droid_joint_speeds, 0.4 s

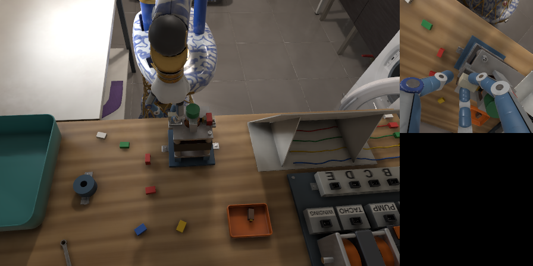R joints -36 17 -54 98 14 72 -103, 475 -62 206, 0 0 -100, 14 99 0, 24, tips 0 -31 147, 14 4 149, -13 4 149. Torso joints 447. Camera 891 -121 789, -50 17 -85, 24 97 6

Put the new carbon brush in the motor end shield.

[0.00, 0.01, 0.01, 0.01, 0.01, -0.02, 0.00, 0.94, 0.000, 0.000, 0.000, 0.000, 0.000, 0.000, 0.000, 0.000, 0.000, 0.000]
